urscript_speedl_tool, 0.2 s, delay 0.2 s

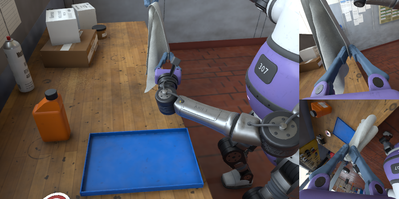R 3 232 847, -17 88 -44, 89 33 31, 2. L 69 407 802, 6 -23 97, 100 0 -6, 1. Camera 645, 0 60 80, 100 0 0

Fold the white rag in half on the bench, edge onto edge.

speedl(in_tool([0.022, 0.038, -0.003, 0.01, 0.06, 0.05]), a=5) # right
rq_move(250) # right
speedl(in_tool([0.020, 0.019, -0.005, 0.06, -0.31, 0.04]), a=5) # left
rq_move(255) # left
